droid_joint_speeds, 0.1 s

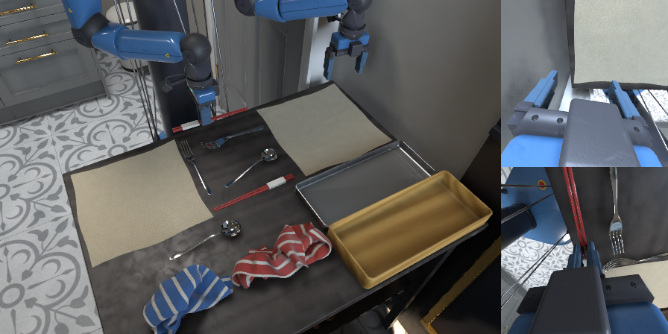R joints -41 -10 110 0 -100 -48, 302 -21 49, 0 0 -100, 100 -2 0, 12. L joints 37 -4 113 0 -109 -45, 339 413 100, 0 0 -100, -13 -99 0, 94. Torso joints 704. Base. Camera 1102 -251 790, -59 27 -76, 43 90 -1

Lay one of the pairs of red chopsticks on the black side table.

[0.32, -0.06, 0.13, 0.00, -0.06, 0.30, 0.90, 0.00, 0.00, 0.00, 0.00, 0.00, 0.00, 0.00, 0.000, 0.000, 0.000, 0.00]
